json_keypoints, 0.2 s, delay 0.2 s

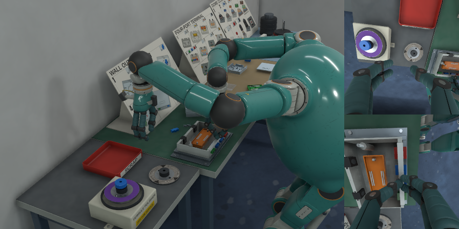R 296 189 68, 0 0 -100, -100 4 0, 0, tips 0 -6 145, 12 6 146, -12 5 146. L 427 477 222, 0 0 -100, 0 -100 0, 36, tips 0 27 146, 12 -26 147, -12 -26 147. Base. Camera -175 1494 955, 39 -78 -50, -91 -42 -5
{"right": {"points": [295.9, 188.9, 188.2, 306.0, 188.6, 68.2, 286.0, 189.3, 68.1], "thumb": [0.0, -5.8, 145.0], "index": [11.5, 5.5, 145.9], "middle": [-11.5, 4.5, 146.4]}, "left": {"points": [426.7, 477.3, 341.8, 426.7, 449.4, 221.8, 426.7, 505.1, 221.7], "thumb": [0.0, 26.9, 145.8], "index": [11.5, -25.9, 146.7], "middle": [-11.5, -25.9, 146.7]}, "base": [0.0, 0.0, 0.000]}

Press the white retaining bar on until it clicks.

{"right": {"points": [296.0, 188.9, 181.0, 306.1, 188.6, 61.0, 286.1, 189.3, 61.0], "thumb": [0.0, 14.5, 132.5], "index": [11.5, -10.6, 137.9], "middle": [-11.5, -12.3, 137.6]}, "left": {"points": [426.8, 477.2, 341.7, 426.7, 449.2, 221.8, 426.7, 505.2, 221.7], "thumb": [0.0, 27.4, 146.0], "index": [11.5, -25.9, 146.9], "middle": [-11.5, -25.9, 146.9]}, "base": [0.0, -0.1, 0.000]}
